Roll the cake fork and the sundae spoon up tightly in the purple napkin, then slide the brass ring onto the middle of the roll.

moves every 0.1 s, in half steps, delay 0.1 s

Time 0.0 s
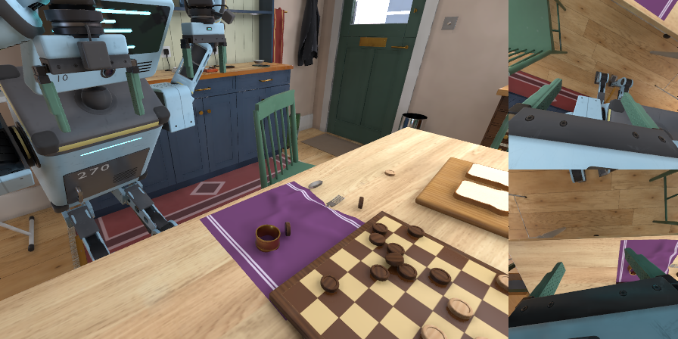C528 R434534356500600500567500574110e370515334 L464528448500600500432500426110e457499520

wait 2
R500502500 L500502500
Re496494497 Le502492502
Re495490495 Le501486504
Re495488495 Le501482506
Re495488495 Le503480505
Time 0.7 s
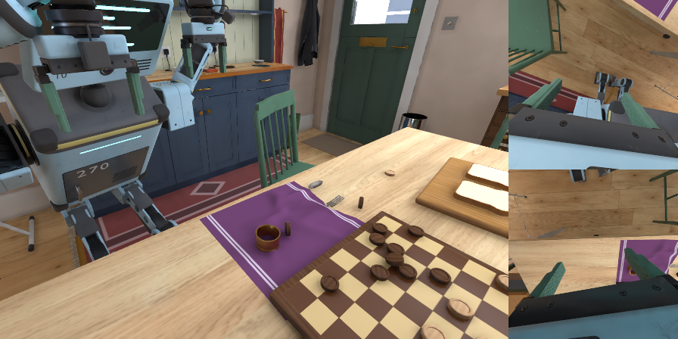C528 R434534356500600500567500574110e370514334 L464528448500600500432500426110e457497521

Re493484495 Le503476507
Re493482495 Le503474507
Re493480495 L500502500e503472507
Re493478495 Le505468507
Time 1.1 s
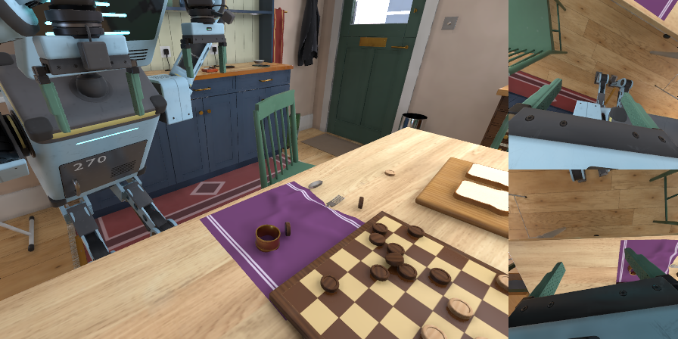C528 R434534356499600500567500574110e368510332 L464528448500600500432500426110e458492523

Re491478492 Le505466507
Re491476492 Le503464507
Re493476495 Le503464505
Re493476495 Le505464505
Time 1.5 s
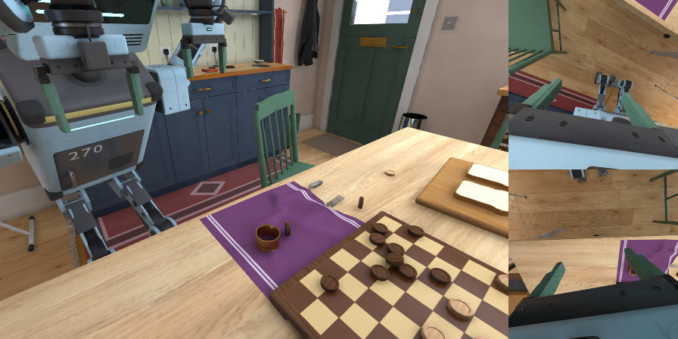C528 R434534356499600500567500574110e366505331 L464528448500600500432500426110e459484524

Re493476495 Le506464503
Re493476495 Le506464503
Re495476495 Le504464503
Re494476497 Le504464501
